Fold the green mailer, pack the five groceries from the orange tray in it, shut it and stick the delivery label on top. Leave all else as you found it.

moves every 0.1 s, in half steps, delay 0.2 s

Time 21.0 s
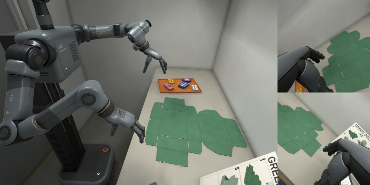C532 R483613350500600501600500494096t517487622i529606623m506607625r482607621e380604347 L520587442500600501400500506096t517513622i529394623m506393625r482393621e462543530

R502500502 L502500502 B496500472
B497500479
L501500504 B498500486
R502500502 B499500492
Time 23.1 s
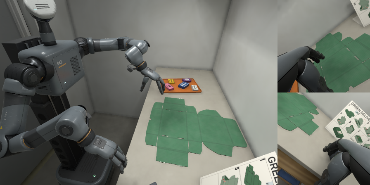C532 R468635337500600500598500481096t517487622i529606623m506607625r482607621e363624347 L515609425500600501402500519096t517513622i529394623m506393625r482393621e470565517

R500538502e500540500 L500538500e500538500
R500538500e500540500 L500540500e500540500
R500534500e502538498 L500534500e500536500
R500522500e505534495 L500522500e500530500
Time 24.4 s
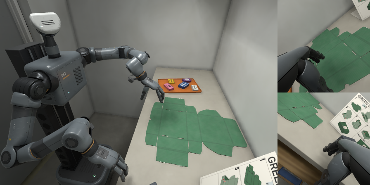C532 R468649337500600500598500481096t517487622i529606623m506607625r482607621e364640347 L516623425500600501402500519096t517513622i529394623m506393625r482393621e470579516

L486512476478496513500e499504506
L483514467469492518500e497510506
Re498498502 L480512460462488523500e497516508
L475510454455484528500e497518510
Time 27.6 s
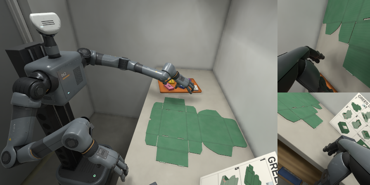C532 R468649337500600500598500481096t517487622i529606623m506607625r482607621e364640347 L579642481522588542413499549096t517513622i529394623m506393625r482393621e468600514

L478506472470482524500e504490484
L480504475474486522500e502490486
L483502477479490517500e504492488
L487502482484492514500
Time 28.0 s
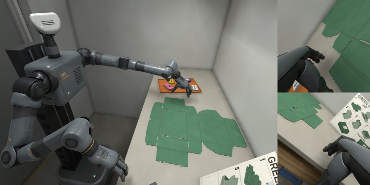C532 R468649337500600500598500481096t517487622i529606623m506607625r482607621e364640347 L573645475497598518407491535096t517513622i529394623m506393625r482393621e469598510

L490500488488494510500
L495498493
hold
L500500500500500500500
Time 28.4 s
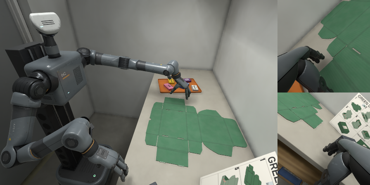C532 R468649337500600500598500481096t517487622i529606623m506607625r482607621e364639347 L569646470485599504406485530096t517513622i529394623m506393625r482393621e470596507

hold
L500500500
R510498503
R551490514502498502500
R591484524501498506500
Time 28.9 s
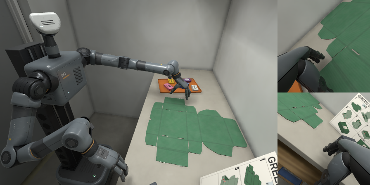C532 R468649337500600500598500481096t517487622i529606623m506607625r482607621e364639347 L569646470485599503406485530096t517513622i529394623m506393625r482393621e470596507

R609480529501498508500
R609480529501498506500
R609478531501498504500
R609478531501498504500
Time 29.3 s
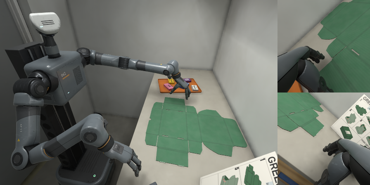C532 R485646341496600501598504483096t517487622i529606623m506607625r482607621e382637343 L569646470485599504406485530096t517513622i529394623m506393625r482393621e470596507

R607478530501498504500
R609480531501498504500
R609480531501498504500
R607482530501498504500
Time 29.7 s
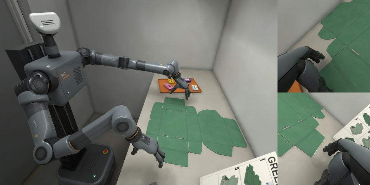C532 R508641348491600502598509484096t517487622i529606623m506607625r482607621e407629345 L569646470485599504406485530096t517513622i529394623m506393625r482393621e470596507

R601488528501498504500
R593504524502498502500
R575536515500498500500
R551558508500500500500
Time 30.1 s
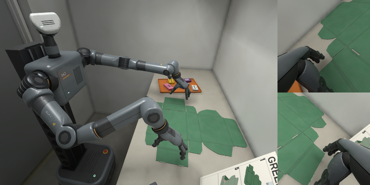C532 R531638354486599503598515486096t517487622i529606623m506607625r482607621e430615354 L569646470485599504406485530096t517513622i529394623m506393625r482393621e470596507

R526542502
hold
hold
hold
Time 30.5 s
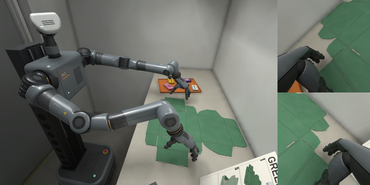C532 R544646356484599504598517487096t517487622i529606623m506607625r482607621e439608363 L569646470485599504406485530096t517513622i529394623m506393625r482393621e470596507

R504526503 L506526501
R508550503 L512550504
R508550503 L508548501
R504532501 L504530501
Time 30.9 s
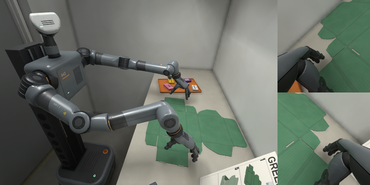C532 R544648357485599504598516487096t517487622i529606623m506607625r482607621e439608363 L570648470485599504406485530096t517513622i529394623m506393625r482393621e470597506

R498522500 L500522500
R496524501 L498520500
R498524500 L498520500
L500520500
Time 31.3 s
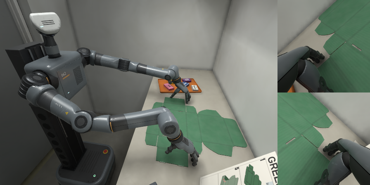C532 R545655357486599504598515487096t517487622i529606623m506607624r482607621e439610365 L571655470485599503406485530096t517513622i529394623m506393624r482393621e470598501

hold
Lm500500501
R498520500
R491516503m500500502 L491514503
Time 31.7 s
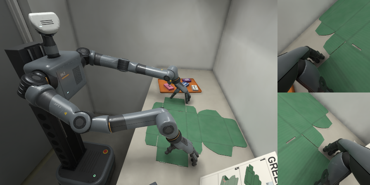C532 R545655357488599503598513486096t517487622i529606623m506607624r482607621e438611365 L571656470488599503406487530096t517513622i529394623m506393624r482393621e469599502

R483510504m500499502 L481508505
R477506505 L477504507
R473502506m500494502 L472500508m500504502
R456502508m500493502 L454500511m500505502e482514564
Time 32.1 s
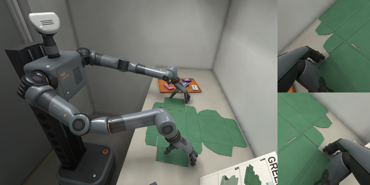C532 R543655357488599503598513486096t517487622i529606623m506612624r482607621e437613363 L569655470487599503406487530096t517513622i529394623m506390624r482393621e469601507

R440504511501498504500m500494501 L433502514e471518585
R429504513m500494501 L422502519499498504500m500504501
R431504512501498504500 L420502518499496504500m500504501
R435504512501498504500 L427502515
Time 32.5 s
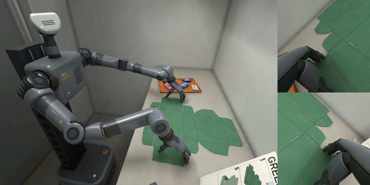C532 R535655359487599503598514487096t517487622i529606623m506609625r482607621e429621359 L560655472486599504406486530096t517513622i529394623m506392625r482393621e464605521

R438504511501498504500m500498500 L431502514
R440504509501498504500 L435502512501498504500m500502500
R444504510499498504500 L438502511
R448504508499498504500m500499500 L442504511500498502500m500502499
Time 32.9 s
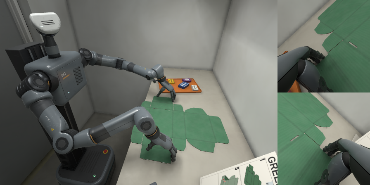C532 R521655362487599503598514488096t517487622i529606623m506605625r482607621e417629354 L544655476486599503405486529096t517513622i529394623m506394626r482393621e455608536

R450504507501498504500 L446502512500498502500m500501499
R454504507m500499500 L450502509
R456504508m500499500 L452502507
R459504506500498502500 L456500508500498502500m500500501e478490527
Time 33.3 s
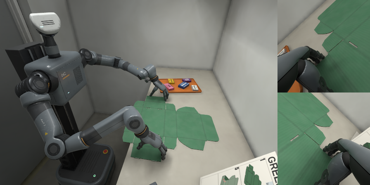C532 R510655364486599503598514490096t517487622i529606623m506606625r482607621e409634352 L531655478486599503405485527096t517513622i529394623m506395624r482393621e448609545

R463504504 L461502506
R475502502 L475502502m500500501
R492500501501500504500 L492500501
R512484498 L506494499
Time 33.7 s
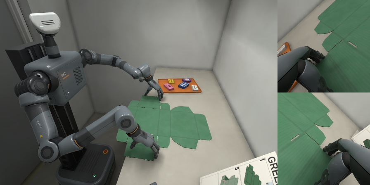C532 R501655365486599502599514491096t517487622i529606623m506607624r482607621e401637351 L522655480485599502405485526096t517513622i529394623m506393625r482393621e443607551

R523468495 L512484498m500501500
R517472496m500501500 L514476498
L512474498m500499499
L509484497
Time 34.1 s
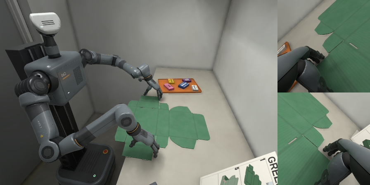C532 R503652365485599503598516491096t517487622i529606623m506605625r482607621e404636351 L522654479485599503405484526096t517513622i529394623m506394625r482393621e443607551

Rm500501500 Lm500499500
L500500500
hold
R495500505500496498500t500503501i500498501m500497500r500497500 L504498501498496502500t500497501i500503501m500503500r500503500
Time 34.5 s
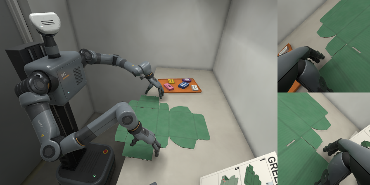C532 R503650365485599503598516491096t517487622i529606623m506606625r482607621e405635351 L524650479485599503405484526096t517513622i529394623m506393624r482393621e445606550

R481498533497472491500t500508502i499492501m500492500r501492500e477504488 L523488497482482511500t500492502i499508502m500509500r501508500
R464496561494448487500m500499500r500495500 L545476495464468521500t500489502i499511501m500512500r501512500
R457496572494440485500t500512503i500493502m500495500r501494500 L554470494458460524500t500492501i499512500m500512500r501512500
R454496574494438483500t500502500i500499500m500498500r500498500 L554470494456458524500t500495500i500503500m500505500r500505500
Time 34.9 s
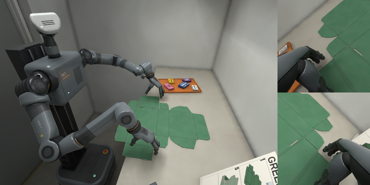C532 R501650368487599501599513500096t517490623i529603624m506604625r482603621e403636350 L526649479481598496404482521096t517510623i529397625m506396625r482397621e446606549

R454496574494438483500t500503500i500497500m500496500r500495500 L554474494456460524500t500497500i500503500m500504500r500504500
R454496574496436483500t500500499i500499499m500495500 L554472494456460524500t500497500
R457496572496436485500t500501500m500499500 L552474494456458524500i500501500m500501500
R455496572494438485500t500516501i499492501m500495500 L552474492456458524500t500489501i500505501m500504500
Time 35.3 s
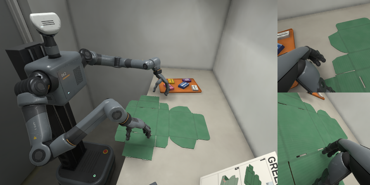C532 R492649384502600493590502544084t517498624i528596625m506600625r483598621e394637347 L537642476470585457406467500078t517501624i528406625m506407625r483407621e451608543

R454496574494438483500t500500499i500499500m500498500 L550476491458458524500t499500500i500499500m500501500
R455496572494436483500t500504500i500496500 L550474491458458524500t500493500i500504500m500503500
R457498568496438485500t500492499i500503499 L548476491456458524500t500503499i500498499m500499500
R462502563496444485500 L548478489456460524500t500499500i500500499m500501500e509504479
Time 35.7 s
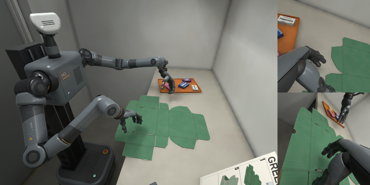C532 R483648400518598493559495581071t517507625i528591626m506595625r483595621e389637345 L549636473475559423416447486068t517494625i527410626m506410625r483409621e454610536

R470516548498458490500 L548476489458460524500t500504500m500499500
R481530530499474494500e493508507 L548478489458458524500m500499500
R492538513500488498500e487510508 L541500484464464521500
R498538502500496500500e487508506 L533524481471472516500t500501499
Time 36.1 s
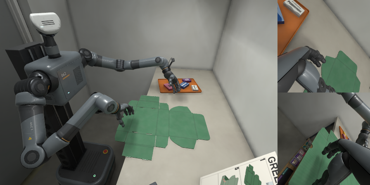C532 R475649413530595499521494598079t517499624i528594625m506595625r483595621e389636343 L561629470494527404433427484069t517495624i528410624m506410625r483409621e457611531

R500534498 L526564476482484509500
R500528500 L516590476
R500526500 L507564483500498500500
R500524500
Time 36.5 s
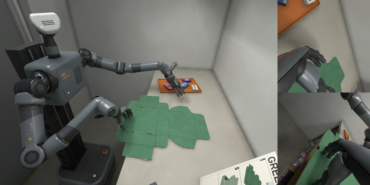C532 R474657415532595501516494599080t517499624i528594625m506595625r483595621e386638345 L569634466513505401446416489071t517497624i528410624m506409625r483409621e458615524

R498514500
L500498502
Rt501500499
hold
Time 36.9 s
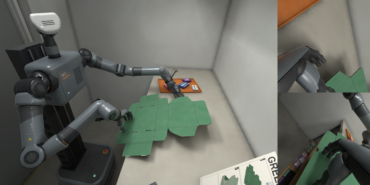C532 R474662415531595500516494599080t516499624i528594625m506595625r483595621e385638345 L570642464513505401447416488072t517498623i528410624m506409625r483409621e459617520

L499500494
L493498469
L489500440
Rt501500501 L489500427
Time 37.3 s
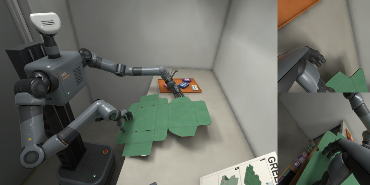C532 R474662415531595500516494599081t517498623i528594625m506595625r483595621e385638345 L570642463513505401447416488072t517498623i528410624m506409625r483409621e459617520

R502498498 L487500425
R506480499t501500501 L487500427
R510460498t500501500 L488500431
R512452498t499501500 L492498458
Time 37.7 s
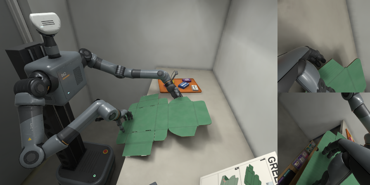C532 R474662415531595500516494599080t518498624i528594625m506595625r483595621e385638345 L567642449513505401446416488072t517498623i528410624m506409625r483409621e458619516

R518452499 L498500486
R545464495 L500500500i500499501
R574480493500500498500
R595492490501500496500
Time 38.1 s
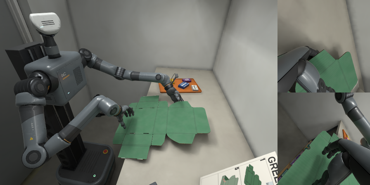C532 R477652414531595501516494599080t517499624i528594625m506595625r483595621e391636344 L566642439513505401446416488072t517498623i528410624m506409625r483409621e458621513

R605498490499500496500e573486527 Li500501500
R601500489499500496500
R586506491
R552524494
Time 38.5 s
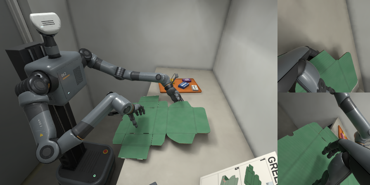C532 R497650412533594500516494599080t517499624i528594625m506595625r483595621e406633348 L566642439513505401447416488072t517498623i528409625m506409625r483409621e458621513

R516540498
R498546498 Li500500499
R496546499500500498500 L496492499498500498500
R498536500 L483462506494508489500e490504529
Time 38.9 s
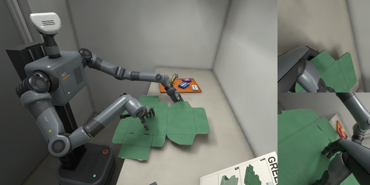C532 R509654411534594500515494599080t517499624i528594625m506595625r483595621e413631352 L566642439513505401447416488072t517498623i528409625m506409625r483409621e458621513

L468432513487516480500
Rt504501501 L457424518482522471500i500502501
Rt504502501i500501501 L447428518483526465500i500503501
Rt505502501 L434434518492526460500
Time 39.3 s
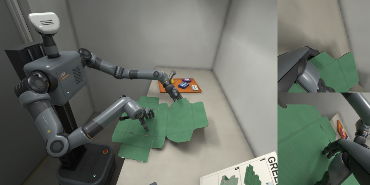C532 R509656412536593500516494599081t514497623i528594624m506595625r483595621e412632352 L561633441508499400439421496073t517498623i528407624m506409625r483409621e456622518

L427442515504526460500
Rt506502501i500502500 L419454514516520460500
R501536496t504503501i500501500m500499500 L413464511524514461500i500499500m500501500r500503500
Rt503507501i500498500m500498500 L407476510526510460500r500504500
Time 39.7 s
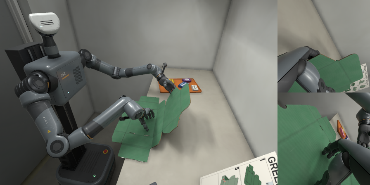C532 R508656412536593500516494599081t514498624i528594625m506595625r483595621e412632352 L545618445488495401420441513072t517498623i528410625m506408625r483406621e448626528

Rt503511501i500496500m500497500 L405488510524506461500r500505500
Rt503513501i500495500m500497500 L403500512516506462500
Rt503512501 L411510513505508466500r500505500e420512547
Rt503509501i500495501m500500499 L448510508501506482500
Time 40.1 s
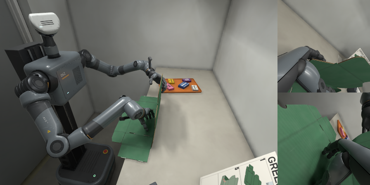C532 R508656411536593500516494599080t514498624i528594625m506593625r483595621e412632352 L524613448483518403406466510072t517498623i528409625m506409625r483407621e436628542

Rt503507501i500496501m500501500 L496506499
Rt504505501i500497501m500502500 L559506487499502504500r501506501
Rt504503500 L611508478499502508500r501506501
Ri500498500 L633522480499500508500
